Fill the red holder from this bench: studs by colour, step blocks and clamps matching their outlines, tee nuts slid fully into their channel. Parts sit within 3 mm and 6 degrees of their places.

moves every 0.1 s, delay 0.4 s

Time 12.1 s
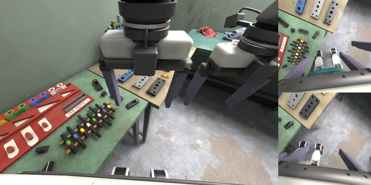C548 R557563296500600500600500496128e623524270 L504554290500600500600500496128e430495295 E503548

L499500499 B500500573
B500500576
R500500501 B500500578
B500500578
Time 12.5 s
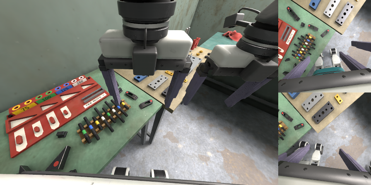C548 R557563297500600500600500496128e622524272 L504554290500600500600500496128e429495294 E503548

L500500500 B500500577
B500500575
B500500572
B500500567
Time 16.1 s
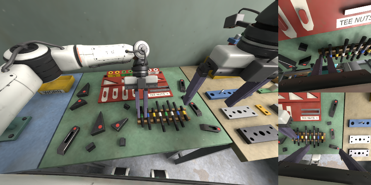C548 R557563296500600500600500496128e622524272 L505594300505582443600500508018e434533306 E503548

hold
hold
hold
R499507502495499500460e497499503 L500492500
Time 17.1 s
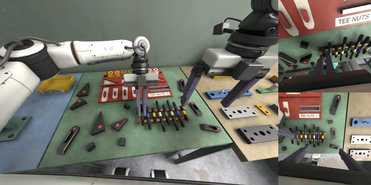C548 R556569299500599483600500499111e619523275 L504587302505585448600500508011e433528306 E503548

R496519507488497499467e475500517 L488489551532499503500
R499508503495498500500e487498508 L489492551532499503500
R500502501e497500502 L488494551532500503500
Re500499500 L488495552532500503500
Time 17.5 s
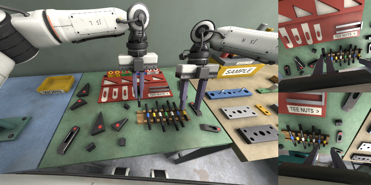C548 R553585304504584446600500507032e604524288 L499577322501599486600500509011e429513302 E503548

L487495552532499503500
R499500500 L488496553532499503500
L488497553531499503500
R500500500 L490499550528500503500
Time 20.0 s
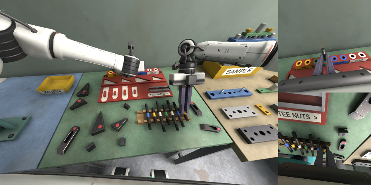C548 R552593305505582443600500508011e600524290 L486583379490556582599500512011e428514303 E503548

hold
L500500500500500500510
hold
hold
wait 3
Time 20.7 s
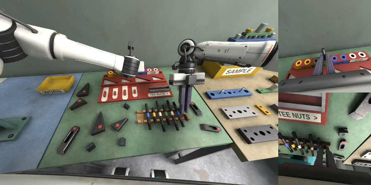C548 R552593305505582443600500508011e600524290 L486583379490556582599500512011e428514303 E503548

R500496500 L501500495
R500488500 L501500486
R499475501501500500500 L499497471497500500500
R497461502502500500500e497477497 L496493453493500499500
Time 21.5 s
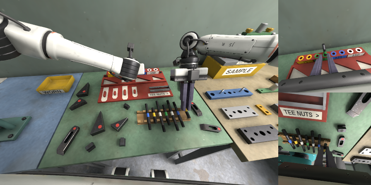C548 R552585306505582444600500508011e600521290 L486582369490559580599500512021e426513302 E503548

R460471530520497502500e475476500 L483484436482499499500
R456481533523497503500 L483484436482500499500
R454488535525497504500 L483484437483500498500
R453493536526497504500 L484484438483500498500e477490479
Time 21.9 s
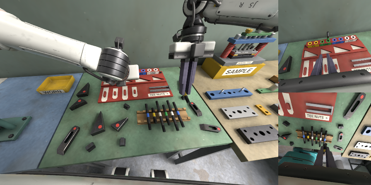C548 R541563314505592461599500511011e592504288 L480575339493576564599499512018e412503293 E503548

R453496537526497504500 L486487448485500499500e483491481
R453498537526496505500 L491491464489500500500
R452499537526496506500 L495495479493500500500
R452498538526496506500e479493500
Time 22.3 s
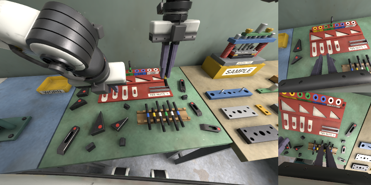C548 R521557329501600496599499515011e582497288 L473568311496590544599499512018e401498284 E503548

R452498538525496506500
R453500538525496506500
R454504537525497506500
R456509536524497506500
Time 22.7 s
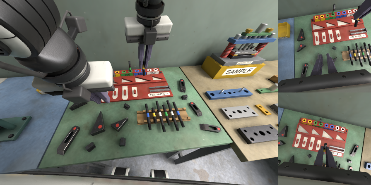C548 R500555345493594534598500521011e572494289 L470565300496594535599500512018e398497280 E503548

R460516534521496506500
R465523532517497506500 L500500500
R473529527513498505500
R481535522509498503500
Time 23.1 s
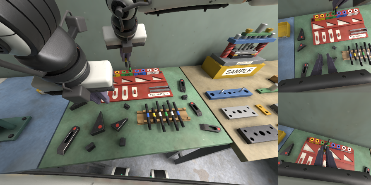C548 R482556359485578561597499525011e563494290 L470565300496594534599500512018e398497281 E503548

R489534516506499501500
R495528510
R499518505
hold
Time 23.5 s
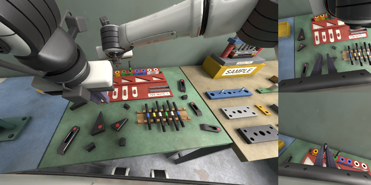C548 R467568373477559577596500529011e549505294 L470565300496594534599500512018e398497281 E503548

R500502500
hold
hold
hold
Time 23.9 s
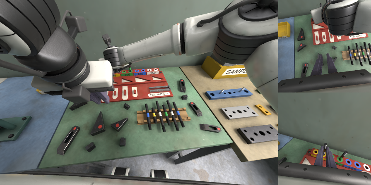C548 R466576375477558578596499529011e546511296 L470565300496594534599500512018e398497281 E503548

R501501500500500501500
R501503500
R501506500
R501509500
R500513500
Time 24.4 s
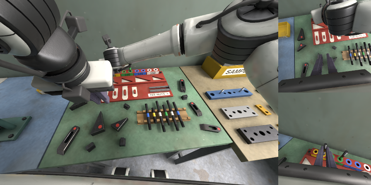C548 R466577375477557578596500529011e546511296 L470565300496594534599500512018e398497281 E503548

R500517500
R500514500
R500510500
hold
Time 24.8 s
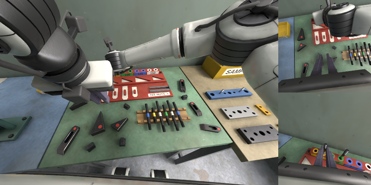C548 R466581376476557578596500529011e546513296 L470565300496594534599500512018e398497281 E503548

hold
hold
R500501500500500500510
hold
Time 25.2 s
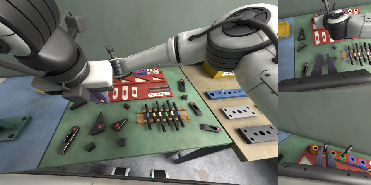C548 R466585376476557578596500529011e545516297 L470565300496594534599500512018e398497281 E503548

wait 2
R500500500
hold
R501497496
R504493490
R511489484494501498500
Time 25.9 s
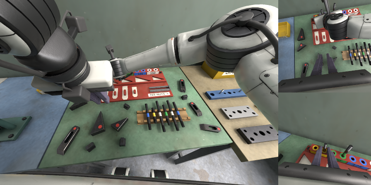C548 R466585376476557578596500529021e545516297 L470565300496594534599500512018e398497281 E503548

R519485478484502495500
R525485480475503493497
R527489486469503492500
R526493491468503492500
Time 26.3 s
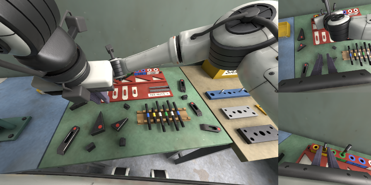C548 R467583372477558578596500529021e548512296 L470565300496594534599500512018e398497281 E503548

R524496492471503493500
R524496493474503494500
R534495490475504495500
R546494485476506496500
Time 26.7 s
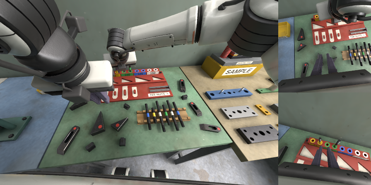C548 R477578366486582556597500524018e552507296 L470565300496594534599500512018e398497281 E503548

R551493482483506497500 L504502500497500499500
R550493481491505498500 L509505500494500499500
R550492480496506499500 L517509499490500499500
R552492477498506499500 L528515499482501498500
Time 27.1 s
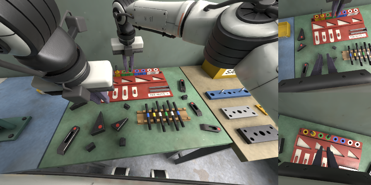C548 R492576361497599513598500519018e544515296 L470565300496594534599500512018e398497281 E503548

R554493473499506499500e565483486 L536520500476501497500
R554494470499506500500 L541522500473501497500
R552493468499506500500 L543523500472501497500
R550494466500505499500 L543523500472501497500
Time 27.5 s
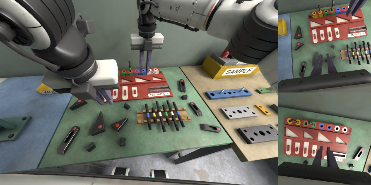C548 R511573354499600501599501511018e561511297 L474567300497597526599500512018e401498284 E503548

R547499466500505499500 L541522500473501497500e544533522
R542508468499505500500 L538521500475501497500
R532515475499504500500e532505478 L532518501479501498500
R518518487 L523513501486500498500
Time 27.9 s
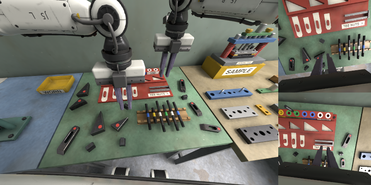C548 R534570341499600500600501503018e589505290 L491576300501599485599500510018e416508298 E503548

R506515496 L513507500493500499500
R500508499 L504502501498500499500
R500502500 L501500501
L500500501500499500500
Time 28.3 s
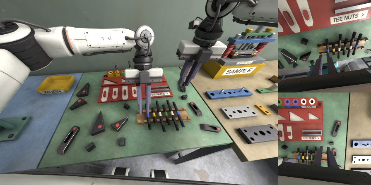C548 R553573327499600500600501496018e610506277 L509586300504584446600500508018e439526306 E503548

L500500500
L500500500
L500502500
L499507501501499500500
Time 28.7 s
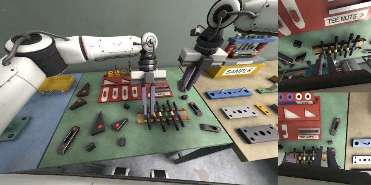C548 R554576327500600500600500496018e611507278 L511587300505582443600500508018e441527306 E503548

L499512501
L500513500500499500500
L500510500
L500506500
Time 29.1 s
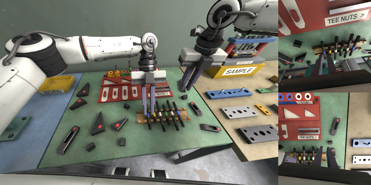C548 R554576327500600500600500496018e610507278 L511588300505582443600500509018e440528306 E503548

L500503500
hold
L500501500500500500482
hold
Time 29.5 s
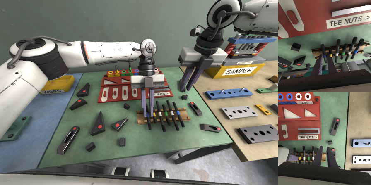C548 R554576327500600500600500496018e610507277 L511592300506582443600500510018e440530307 E503548

hold
hold
hold
hold
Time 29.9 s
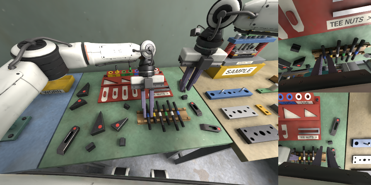C548 R554576327500600500600500496018e610507278 L511593300506582443600500510018e440530307 E503548

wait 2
L500492500
L500482502501500500500
L498472514508500501500
R500500499499500500500 L495466527516500502500
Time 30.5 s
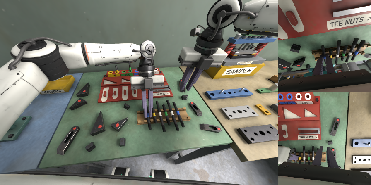C548 R554576327500600500600500496018e610507278 L511593300506582443600500510011e440530307 E503548

R498503494496499500500 L493469538524500502500e495459492
R495507486490498500500 L492478546529500502500
R491512475481496500500 L491484550531499503500
R488516466474494500500 L490488552531499503500
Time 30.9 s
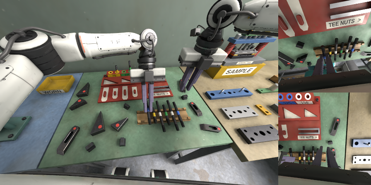C548 R554576326500600499600500496018e610507278 L510582307504589454600500510011e439522305 E503548

R487518462471494500500 L490491552532500503500
R487517463472494499500e476518522 L491492552532500503500
R490513472479495499500e480513516 L491493552532499504500
R494508483487497499500e487510510 L490493553532499504500
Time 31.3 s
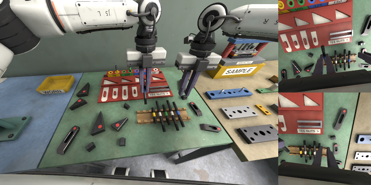C548 R550581316501596473600500501018e605511284 L506575328500600498599500511011e436507301 E503548

R497504492494499500500 L491494553532499503500
L491495553531500503500
L492497550528500503500
L493499546523500502500e510505503
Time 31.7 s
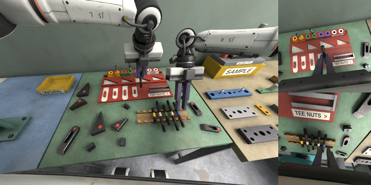C548 R546587304505583444600500509018e596518291 L502572351494589545599501512011e435501298 E503548

L494502536515500502500
L496504523508500501500
L498504511
hold
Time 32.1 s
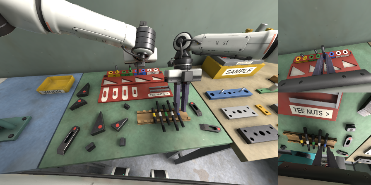C548 R546587303505582443600500509018e596518291 L498570373491563577599500512011e437501299 E503548

hold
hold
R500506499 L500502500
R500512499499501500500 L500503501
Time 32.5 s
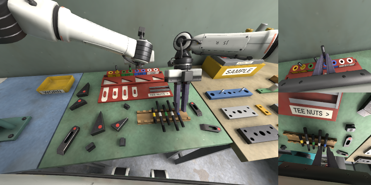C548 R546587303505582443600500509018e596518291 L497571380491557582599500512011e439503300 E503548

R500513500 L500506501
R500511500 L500509500
R500508500 L500513499501500500500
R500505500501500500482 L500517500
R500503501 L500514501
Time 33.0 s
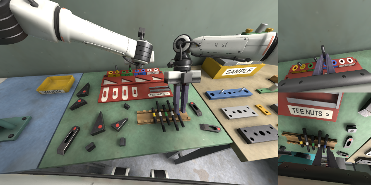C548 R546590303504582443600500508018e596520292 L497572380491557582599500512011e439504300 E503548

R500501500 L500509500
L500504500
hold
L500500500
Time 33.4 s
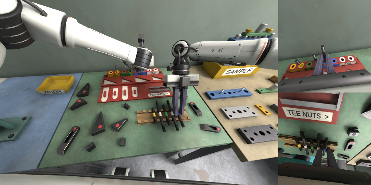C548 R546594303504582443600500508018e596522292 L497578380490557582599500512011e440507302 E503548

hold
hold
hold
L500500500500500500510
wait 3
L500500495499500500500
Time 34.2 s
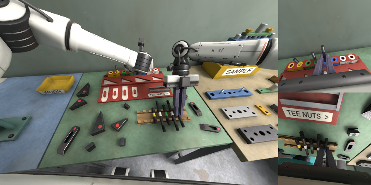C548 R546594303504582443600500508011e596522292 L497580380490557582599500512011e440508302 E503548

L499500486498500500500
R500496500 L494499474493501499500
R500487500 L487498461485502499500
R496476508505500500500 L479497453478503499497
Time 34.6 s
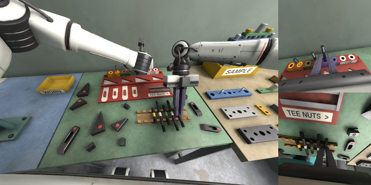C548 R546594303504582443600500508011e596522292 L497580380490557582599500512021e440508302 E503548

R489467520513500501500 L474496450472504498500
R482467533520499501500e492470495 L471496450469505498500
R478474543526499502500 L470496451468505499500
R475482548530499502500 L470497454468505500500
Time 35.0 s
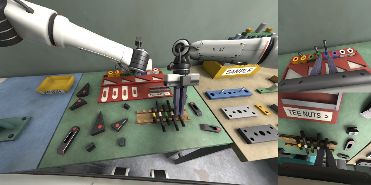C548 R545590304504583444600500508011e596519291 L493580366493569572600500509021e429502298 E503548

R474487550532499503500 L472496456469505500500
R474490551532499503500 L476496463473505500500
R474492551532500503500e496487496 L483497474481504500500
R474494552532500504500e494488497 L491499485489502501500
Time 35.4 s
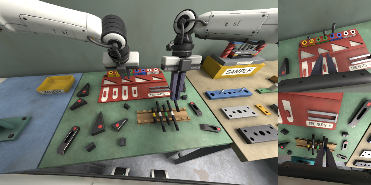C548 R537577319503597474600500509011e593508289 L481578345499594535600500502018e412501292 E503548

R474494552533499504500
R475494552532499503500
R475494552531499503500
R475497551529499504500
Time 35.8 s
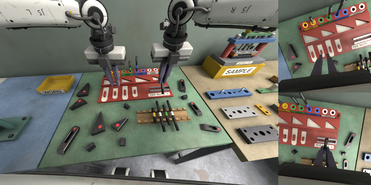C548 R526573342499598522600499509011e590502288 L472576331501600503600499496018e407504291 E503548

R477499549527498504500
R483502541520499502500
R490504529512499501500
R495504517506500501500
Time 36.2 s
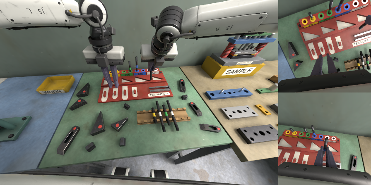C548 R514570364494577564599499511011e584503291 L471576330500600501600500495018e407504292 E503548

R499503507
R501502502
hold
hold
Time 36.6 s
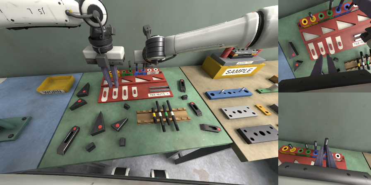C548 R508571379490559580599500512011e579508294 L471576330500600501600500495018e407504291 E503548

hold
R500501500
R500503500
R500506500
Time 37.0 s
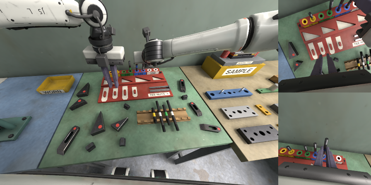C548 R507572381490557581599500512011e578509295 L471576330500600501600500495018e407504291 E503548

R500509499
R500513499
R500516500
R500514500
R500509500
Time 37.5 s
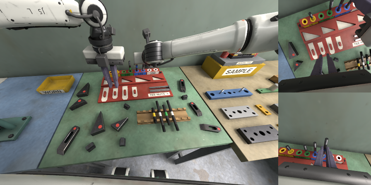C548 R507574381490557581599500512011e578510296 L471576330500600501600500495018e407504291 E503548

R500505500
hold
hold
R500501500500500500510
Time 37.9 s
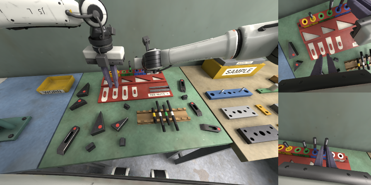C548 R507580381490557581599500512011e577514297 L471576330500600501600500496018e407504291 E503548

hold
hold
hold
R500500500
hold
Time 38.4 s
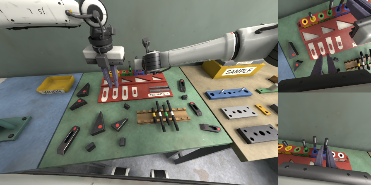C548 R507580381490557582599500512011e577514297 L471576330500600501600500496018e407504292 E503548

R501500496
R502500489
R507499477497500499500
R514498464492501499500
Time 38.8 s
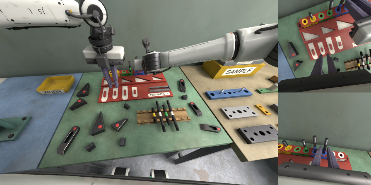C548 R507581381490557582599500512021e577514297 L471576330500600501600500496018e407504292 E503548

R522498455487502499497
R529498452483503499500e526478482
R533497451480504498500 L503501498498500500500
R535497451478504498500 L509502494496499500500
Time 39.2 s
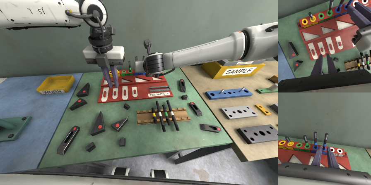C548 R510580373491560580599500512021e580512296 L471576330500600501600500495018e407504291 E503548

R536497452476504498500 L520505488493498500500
R536497452476504499500 L532508481488497500500e530502514
R535497451476504500500 L541509475484497501500
R535497451476504500500 L547510472483497501500
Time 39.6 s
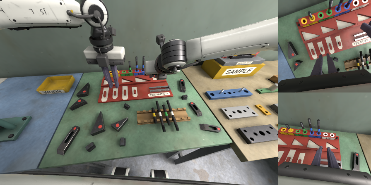C548 R525579350496581559600500506018e595502286 L473577329500600498600500496018e409505293 E503548

R535496452477504499500 L549511470482496499500
R533497455478504500500e521503482 L549511470481496499500
R526497463482503500500 L546511472482496499500
R519498475487502500500 L545510473484496499500
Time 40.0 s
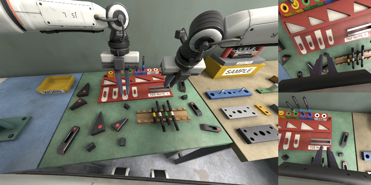C548 R540578329499596528600501500018e607502277 L490580319499597476600501501018e425508300 E503548

R510499486492501500500 L536508478487497499500e531518503
R504500494 L524506486491498499500e521513501
L513503493495499499500e510508500
L505501497e503503500
